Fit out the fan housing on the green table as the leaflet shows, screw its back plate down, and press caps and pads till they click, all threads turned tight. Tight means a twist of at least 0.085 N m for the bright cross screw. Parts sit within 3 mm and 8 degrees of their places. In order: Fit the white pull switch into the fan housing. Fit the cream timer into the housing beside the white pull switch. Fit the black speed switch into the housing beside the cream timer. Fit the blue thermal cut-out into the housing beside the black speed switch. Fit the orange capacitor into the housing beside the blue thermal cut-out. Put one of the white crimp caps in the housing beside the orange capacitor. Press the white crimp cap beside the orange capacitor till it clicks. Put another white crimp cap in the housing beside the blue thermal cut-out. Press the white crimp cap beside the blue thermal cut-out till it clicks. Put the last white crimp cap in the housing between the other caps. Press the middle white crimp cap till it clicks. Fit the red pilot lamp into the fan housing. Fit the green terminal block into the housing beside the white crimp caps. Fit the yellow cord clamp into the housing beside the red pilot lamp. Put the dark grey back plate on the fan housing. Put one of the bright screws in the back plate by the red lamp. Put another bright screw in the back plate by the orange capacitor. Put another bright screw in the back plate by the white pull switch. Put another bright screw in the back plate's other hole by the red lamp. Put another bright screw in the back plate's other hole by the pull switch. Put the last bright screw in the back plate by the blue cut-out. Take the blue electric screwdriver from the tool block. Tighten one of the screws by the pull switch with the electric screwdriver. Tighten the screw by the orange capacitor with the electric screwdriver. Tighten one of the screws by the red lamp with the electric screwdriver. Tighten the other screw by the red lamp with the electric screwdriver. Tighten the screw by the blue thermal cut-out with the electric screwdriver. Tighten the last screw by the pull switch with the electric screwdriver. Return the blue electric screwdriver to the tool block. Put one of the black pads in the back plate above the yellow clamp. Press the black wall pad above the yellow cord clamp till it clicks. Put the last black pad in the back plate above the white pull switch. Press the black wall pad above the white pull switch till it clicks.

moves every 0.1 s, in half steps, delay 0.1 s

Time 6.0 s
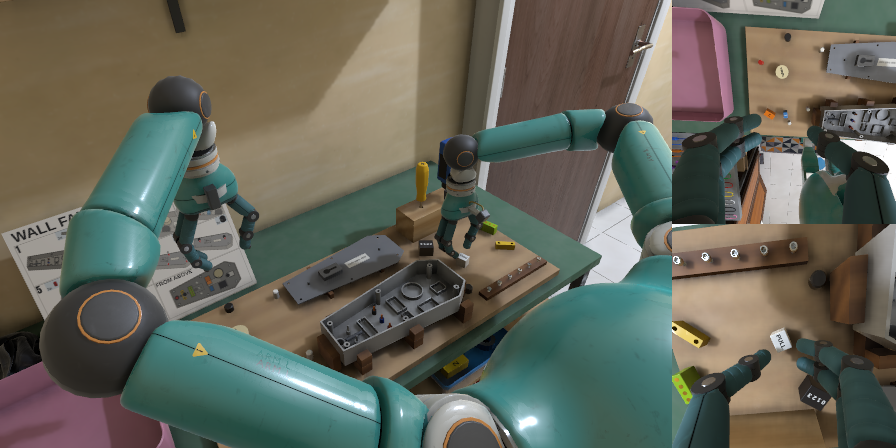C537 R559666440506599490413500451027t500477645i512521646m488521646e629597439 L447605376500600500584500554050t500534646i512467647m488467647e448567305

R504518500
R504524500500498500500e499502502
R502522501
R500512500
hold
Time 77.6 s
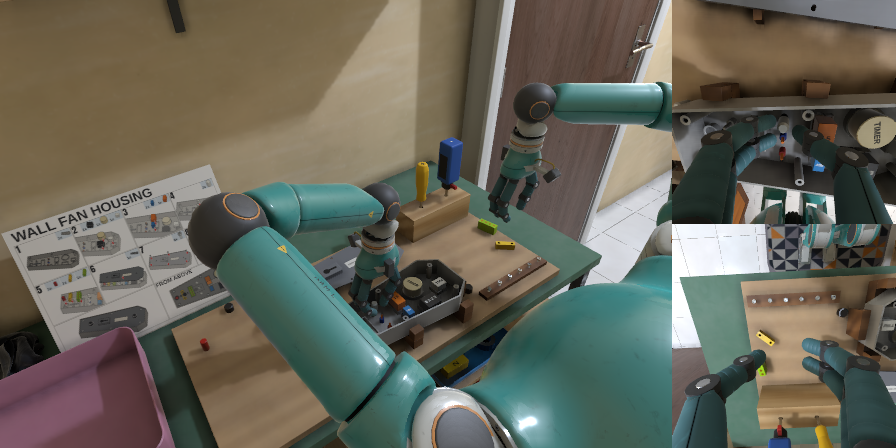C537 R584639438500600500415500447039t500471645i512528647m488528647e657587426 L507662396496600496585506553016t500517646i512483647m488484646e462575348

L494476498501494498500
L486482493503484497500
L480492490506480496500
L480496490506478496500
L486502493503482497500
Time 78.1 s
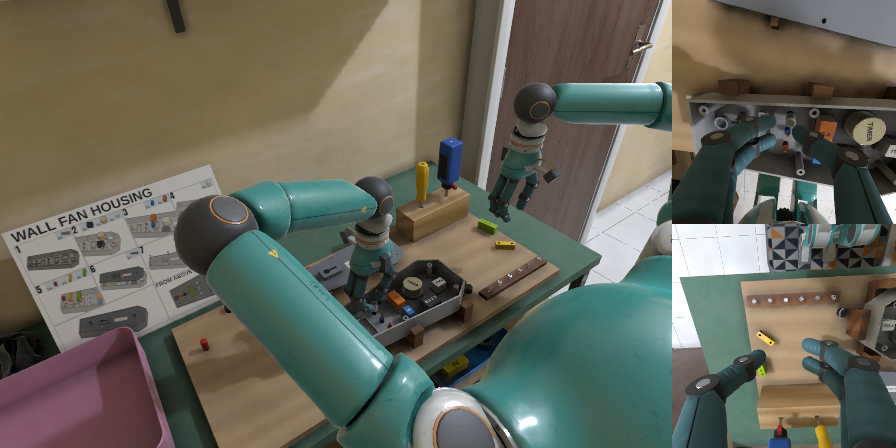C537 R584639438500600500415500447039t500471645i512528647m488528647e657587426 L505657395498600498579502561016t500517646i512483647m488484646e460573343

L493506497
L498508499
L500508500
L501508498
L501510498500500500500
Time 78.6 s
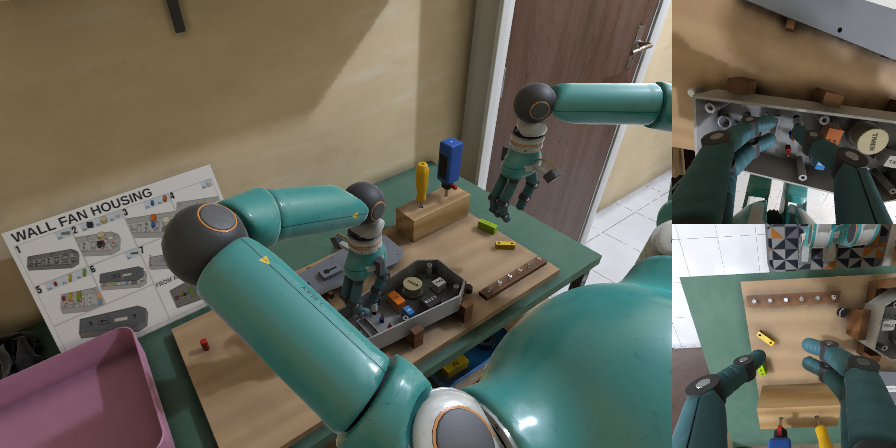C537 R584639438500600500415500447039t500471645i512528647m488528647e657587426 L503658395500600500574500567016t500517646i512483647m488484646e458574341

hold
L499512497
L499514497
L499514497t500502501
L499514497
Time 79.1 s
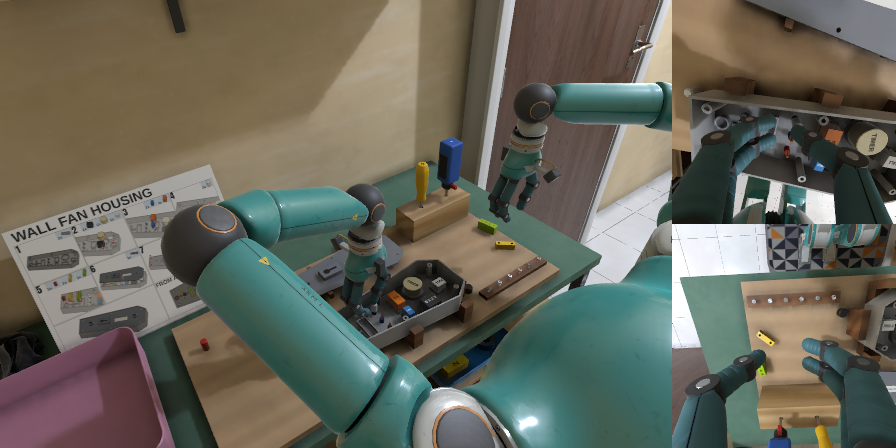C537 R584639438500600500415500447039t500471645i512528647m488528647e657587426 L503659395500600501574499567015t500516645i512483647m488484646e457574341

Lt500503501
Lt500504502
hold
Lt500505502
hold
Lt500505503
L497510497t500508503i500498500m500498500
L497504497t500509503
L499498497
L501486498t500508502e507488498
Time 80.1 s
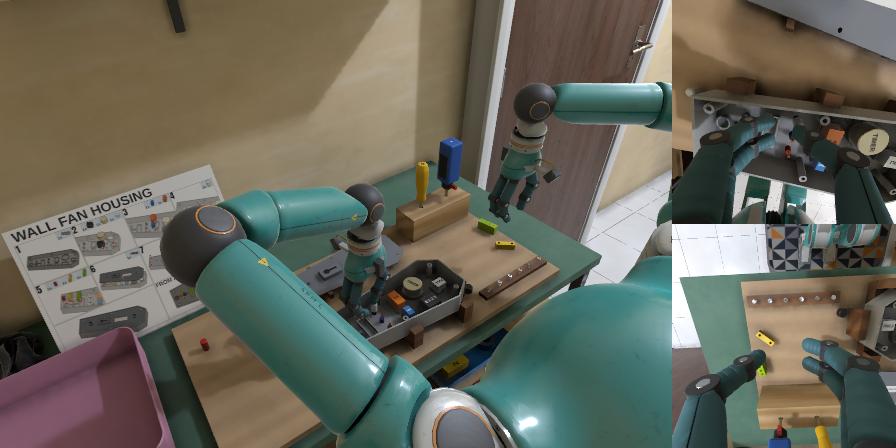C537 R584639438500600500415500447039t500471645i512528647m488528647e657587426 L502659394500600501574500567019t500519646i512482647m488483646e457574341

L493478495499496502500e500484487
L479478488499488502500t500498499e492486476
L463478480498480499500t500495498e485488465
L449476472497470501500
L439476469499464502500
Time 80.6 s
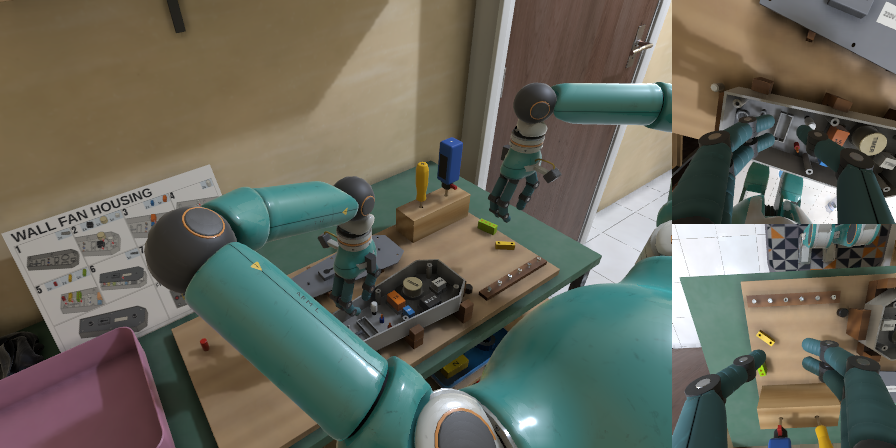C537 R584639438500600500415500447039t500471645i512528647m488528647e657588426 L497653391499600500566501575022t500522646i512482647m488482646e456571336

L436486465497464501500
L436496465497464501500t500499500
L436510465497464501500
L438522466497466501500
L443530470497468501500e482512461
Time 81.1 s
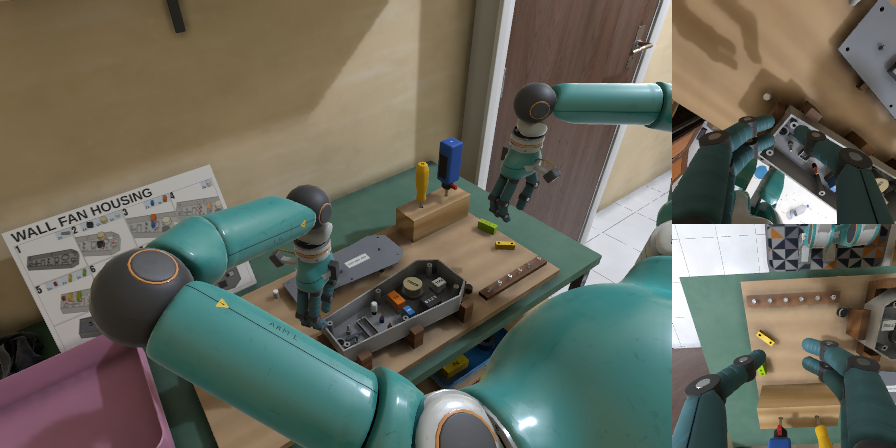C537 R584639438500600500415500447039t500471645i512528647m488528647e657588426 L479652381499600498536502593020t500519645i512481647m488482646e448572320

L457540478497476501500
L481550489499488502500
L495554496
L500546500500500500500
L500532500
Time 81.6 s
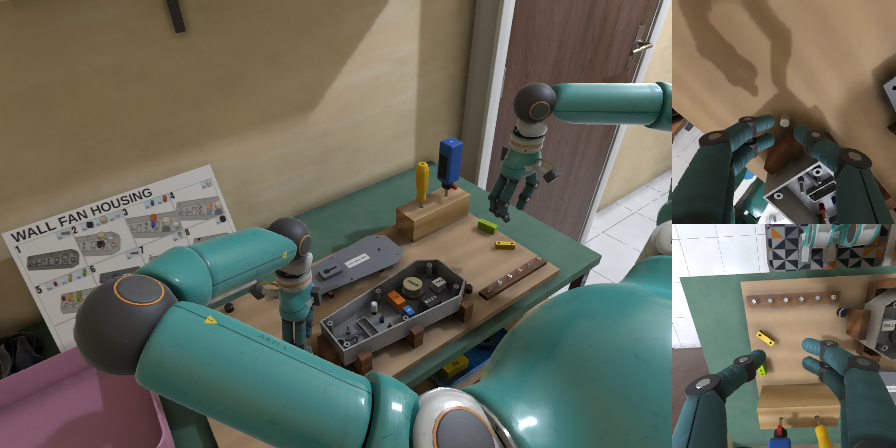C537 R584639438500600500415500447039t500471645i512528647m488528647e657587426 L472664377499600497522504597020t500519645i512481647m488482646e445577316

L500514500
hold
hold
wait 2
L499508502
L499518502
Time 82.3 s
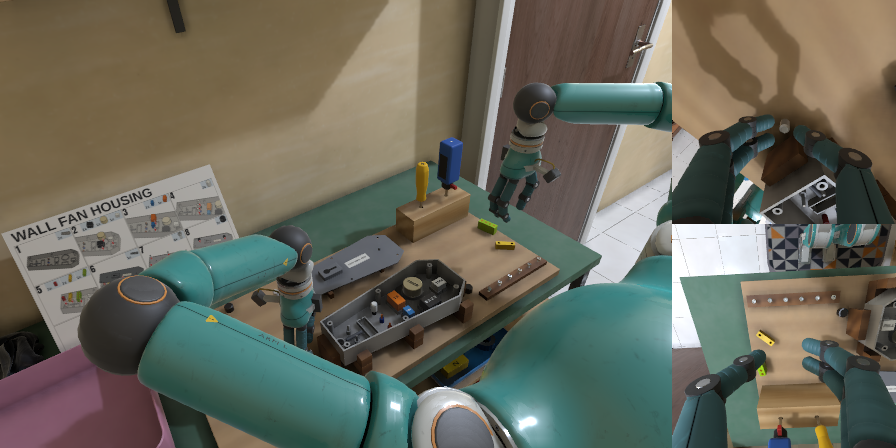C537 R584639438500600500415500447039t500471645i512528647m488528647e657587426 L472667377499600497522504597020t500519645i512481647m488482646e444578317

L499522502
L500520500
L500512500
hold
hold
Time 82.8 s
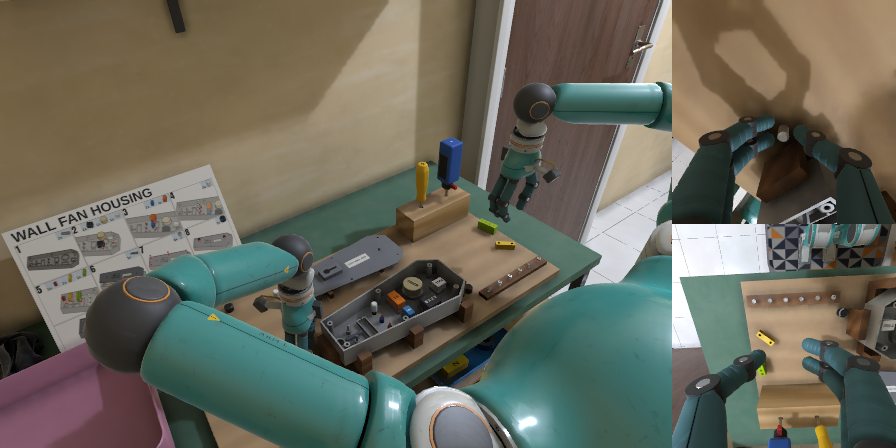C537 R584639438500600500415500447039t500471645i512528647m488528647e657587426 L472671378499600497522504597020t500519645i512481647m488482646e444580319

Lt500496500i500505500m500504500
Lt500495500m500505500
Li500505500
Li500502500m500501500
Lt500497499i500503499m500502499
Lt500498500i500503500m500502500
Lt500498499i500502499
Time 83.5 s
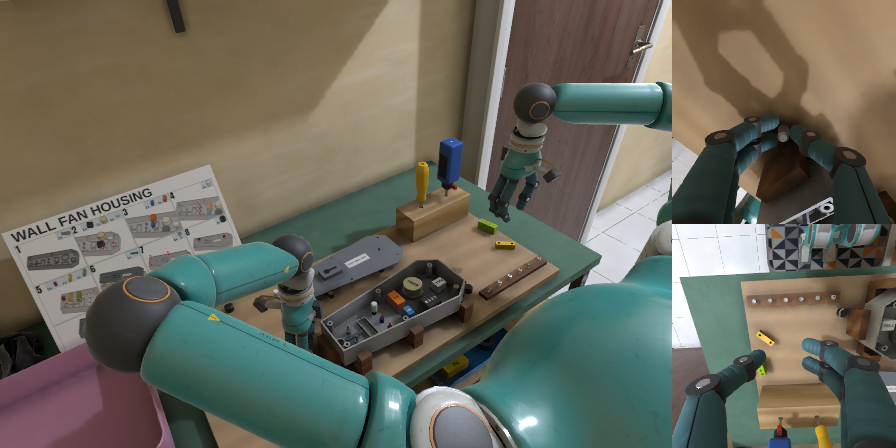C537 R584639438500600500415500447039t500471645i512528647m488528647e657587426 L472671378499600497522504597011t500514645i512486647m488486646e444580319

Lt500495498i500504499m500504499
Lt500493497i500505498m500506498
hold
Li500504498m500507497
hold
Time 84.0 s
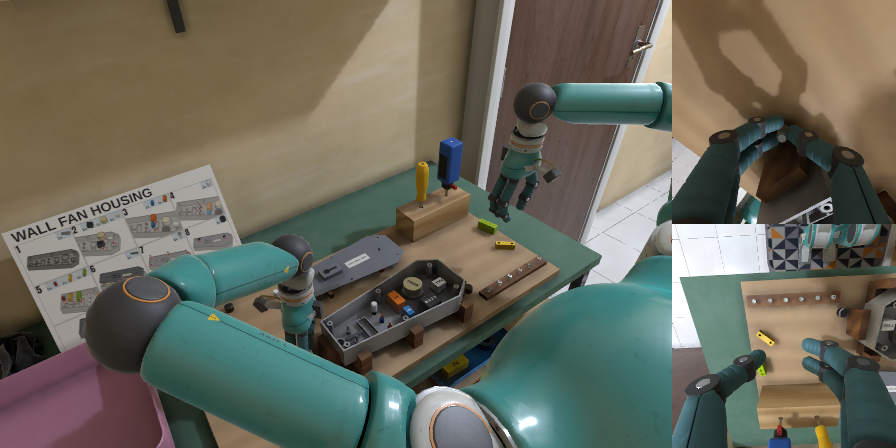C537 R584639438500600500415500447039t500471645i512528647m488528647e657587426 L472671378499600497522504597004t500511644i512492645m488488646e444580319

hold
L500482500i500501500
L500462500e505480487
L500448500e506474483
L502444501
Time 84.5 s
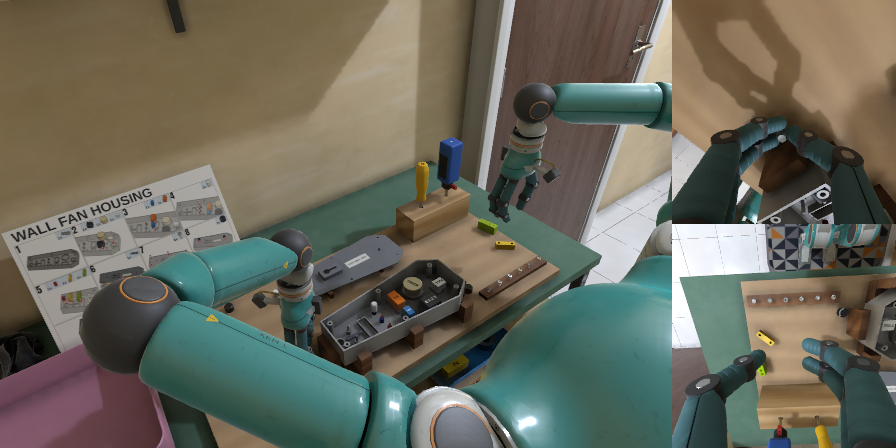C537 R584639438500600500415500447039t500471645i512528647m488528647e657587426 L472667378499600497522503597002t500511644i512494644m488488646e444578317

L510442502500506500500
L524448505500514500500
L543458512499524502500
L558468515497532501500
L566478516498536499500e525478541
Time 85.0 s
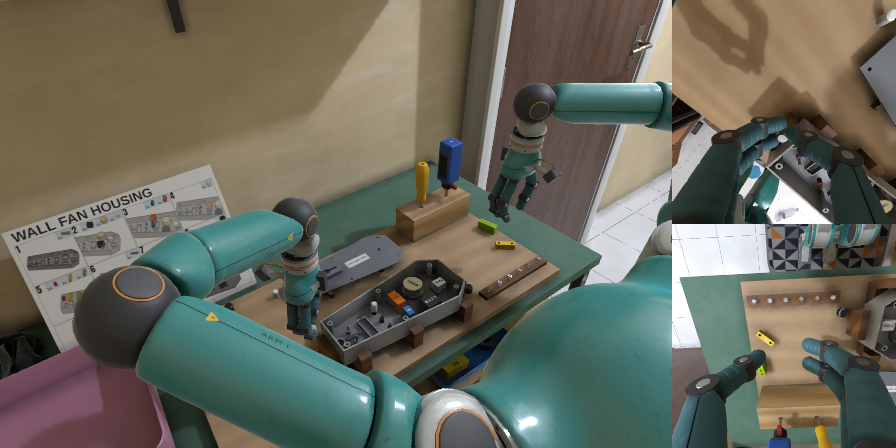C537 R584639438500600500415500447039t500471645i512528647m488528647e657587426 L477653379498600497532503595002t500511644i512495644m488488646e447573316

L566486516500536500500
L566494516500538500500
L566502516500538500500
L566512516498536499500
L565518516498536499500e531500554
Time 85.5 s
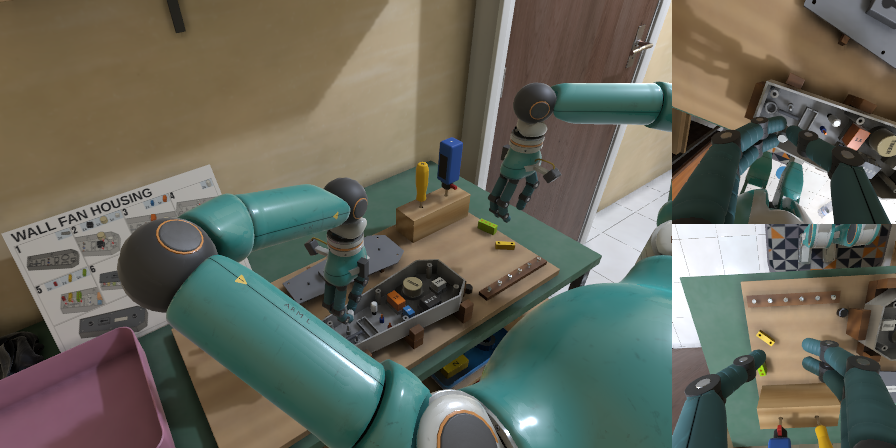C537 R584639438500600500415500447039t500471645i512528647m488528647e657587426 L493650383497600497560504580002t500511644i512495644m488488646e454569329

L562522517501534498500e532504552
L558524515501532498500e530506550
L541526509500524500500
L524524505500514500500t500496499m500508497
L510514502
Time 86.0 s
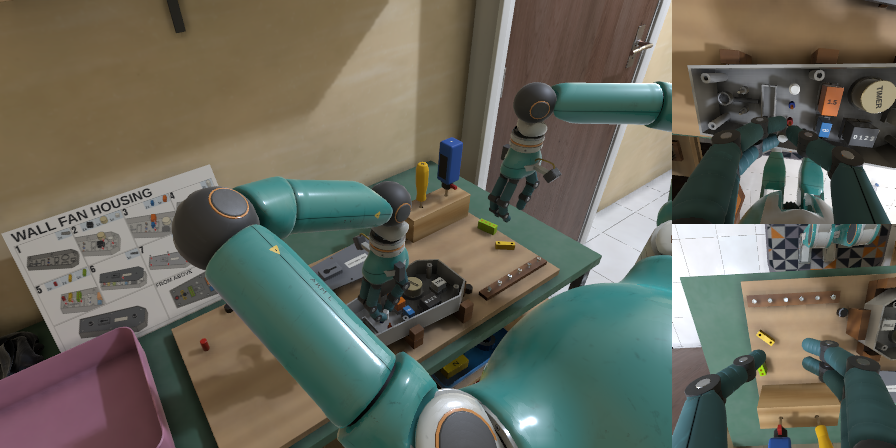C537 R584639438500600500415500447039t500471645i512528647m488528647e657587426 L511656388495600497583505555002t500511644i512495644m488488646e462570343

hold
hold
hold
Li500499501
Lt500496499m500507498
Lt500497499
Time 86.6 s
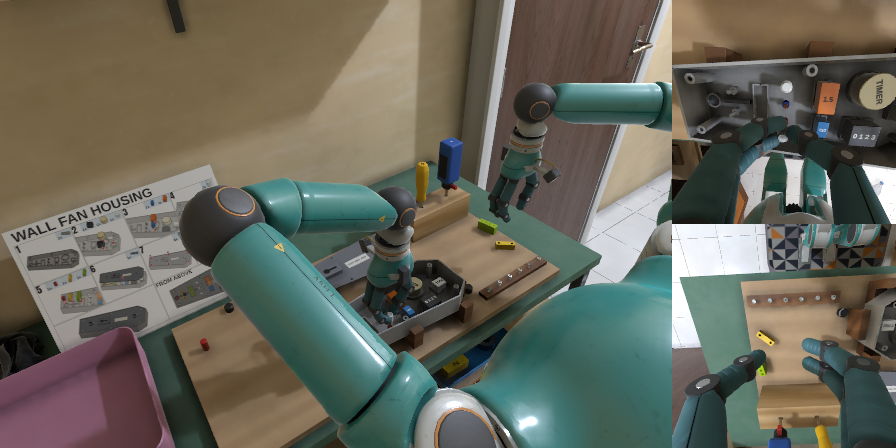C537 R584639438500600500415500447039t500471645i512528647m488528647e657587426 L512658388496600497584505553002t500511644i512494644m488488646e462571345

Lm500506498
L500502500t500498499i500499500m500505498
L499504502502500501500t500499500i500498501
L501506503m500504499
L501506503502500501500t500499500i500498501m500503499
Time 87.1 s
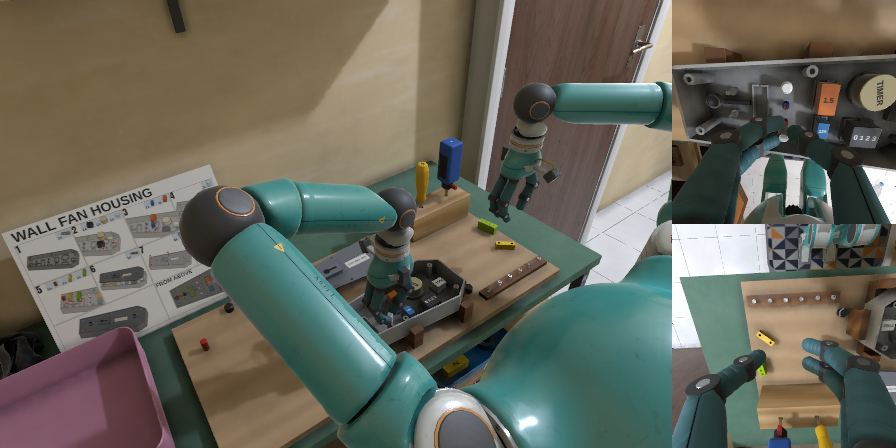C537 R584639438500600500415500447039t500471645i512528647m488528647e657587426 L512658388495600498584505553004t500512645i512493645m488488646e462571345

L499508502
L500510500i500498500m500502499
L500510500t500499499
L500510500m500501499
L500510500
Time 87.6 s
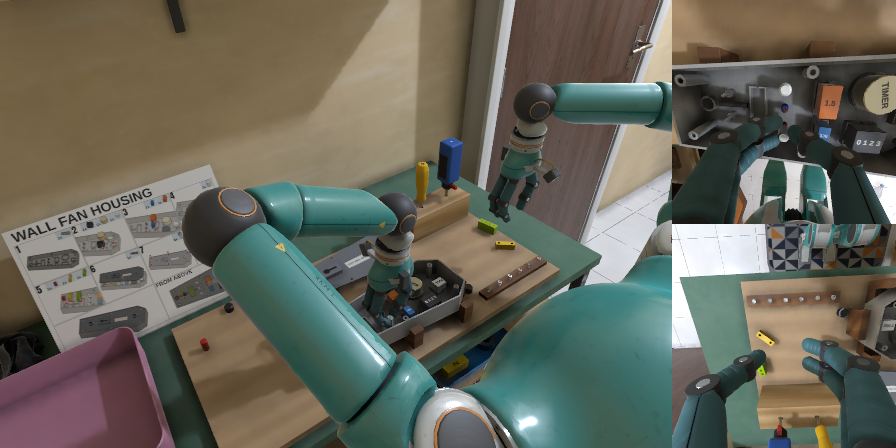C537 R584639438500600500415500447039t500471645i512528647m488528647e657587426 L512661388495600499584505553006t500513645i512490646m488488646e462572345

Lt500496499i500501500m500504499
Lt500493498i500504499m500506498
Lt500493497i500505498m500507497
L500500500t500494498m500507498
Lt500496499i500501500m500506498
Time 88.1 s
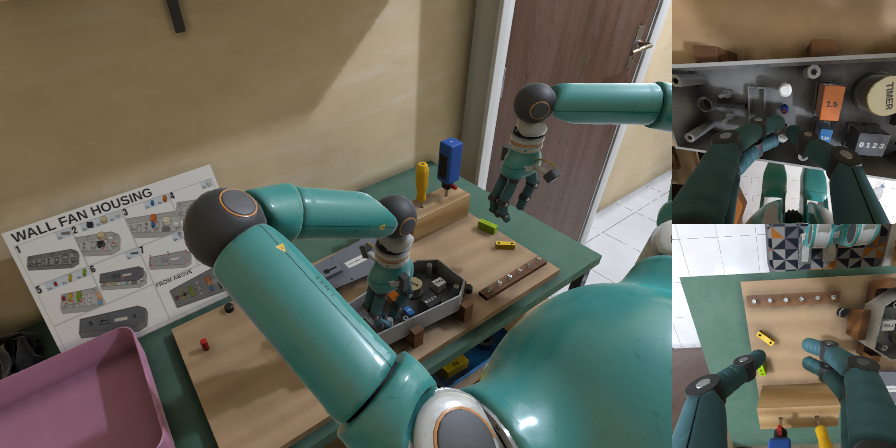C537 R584639438500600500415500447039t500471645i512528647m488528647e657587426 L512662388495600499584505553003t500510645i512494645m488488646e462572346

Lt500498500i500499501
Lm500504499
Lt500499500i500500499m500501500
Lt500500499i500500499m500499500
Lt500502499i500498499m500498500
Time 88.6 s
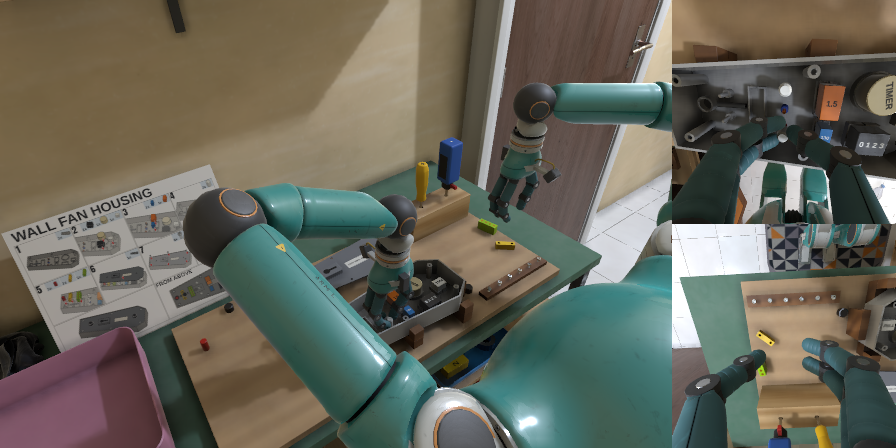C537 R584639438500600500415500447039t500471645i512528647m488528647e657587426 L512662388495600499584505553004t500511645i512494645m488487647e462572346

Lt500503499i500496500m500497499
Lt500503500m500497500
Lt500503500i500496501
Li500495501m500499500
Lt500502501i500495502
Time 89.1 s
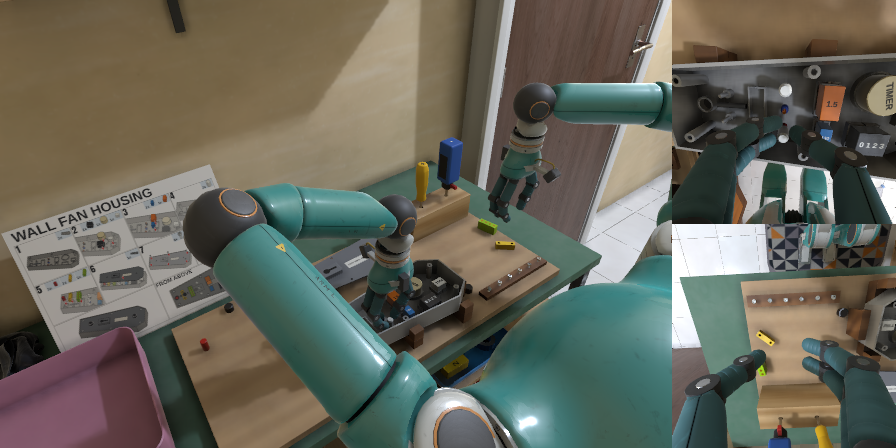C537 R584639438500600500415500447039t500471645i512528647m488528647e657587426 L512662388495600499584505553011t500515645i512490644m488484647e462572346

Lt500502501i500496502
L500498500i500497501
L500488500
L498478499500502500500
L492478493501512498500
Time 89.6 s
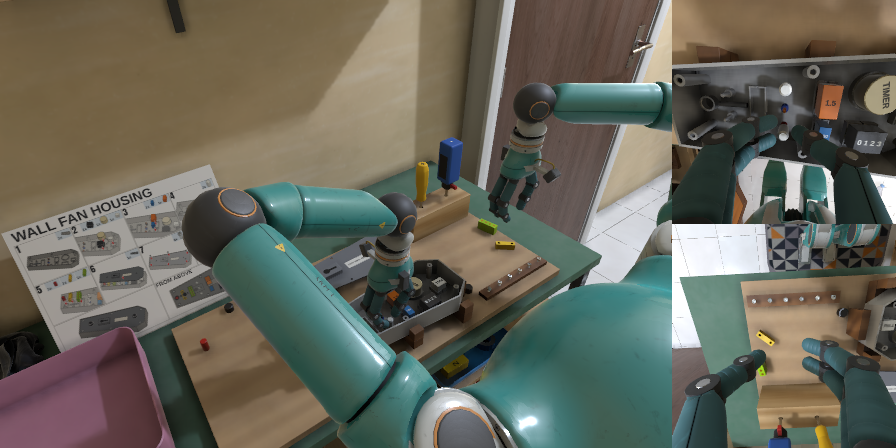C537 R584639438500600500415500447039t500471645i512528647m488528647e657587426 L512660388495600499585505553015t500517646i512485646m488484646e462572346

L485486488502520494500
L482494485502522494500
L484500485500520494500
L492504493500512496500
L499508497
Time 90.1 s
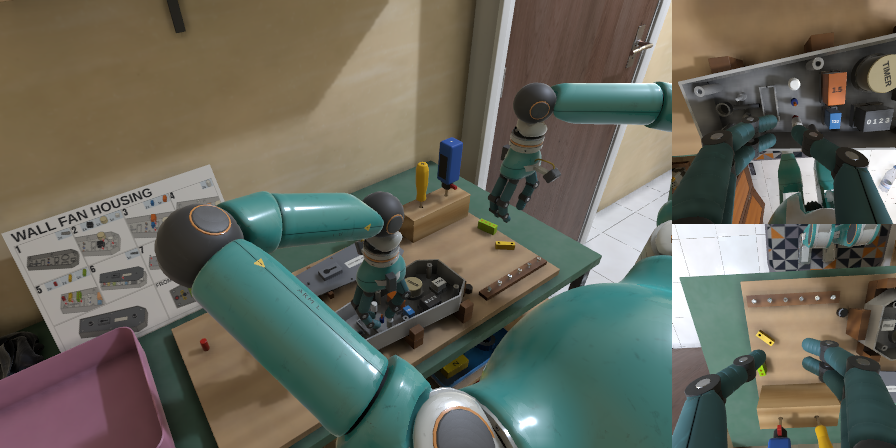C537 R584639438500600500415500447039t500471645i512528647m488528647e657587426 L509657385499600500592501539016t500517646i512484646m488484646e457573339

L500508500
L500508500
L500508500
L498510499
L498512499
